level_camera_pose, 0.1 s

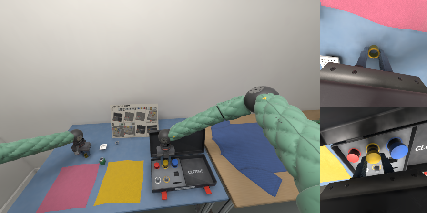R 40 763 463, 2 98 -21, 99 0 10, 37. L -566 819 556, 0 100 0, -99 0 -11, 29. Base. Camera 837, 0 55 83, 100 0 0
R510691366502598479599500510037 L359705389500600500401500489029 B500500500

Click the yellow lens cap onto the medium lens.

R510691366502598479599500510025 L359705389500600500401500489018
